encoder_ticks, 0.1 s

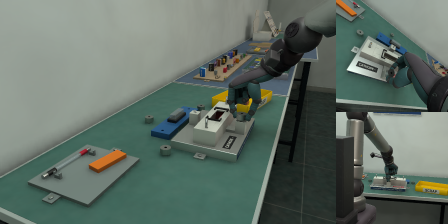R joints -6 12 -18 115 29 19 -35, 519 -44 75, 0 -1 -100, 100 0 0, 10, tips 16 29 124, 15 62 126, 7 45 62, -10 42 56, -22 42 51. Torso joints 556. Camera 269 613 346, 56 -75 -36, -80 -60 0
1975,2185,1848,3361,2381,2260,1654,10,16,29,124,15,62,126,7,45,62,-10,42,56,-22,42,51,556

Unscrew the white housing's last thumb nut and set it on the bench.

2117,2194,1958,3345,2528,2326,1383,0,17,49,117,19,38,116,7,45,62,-11,42,56,-22,42,51,556
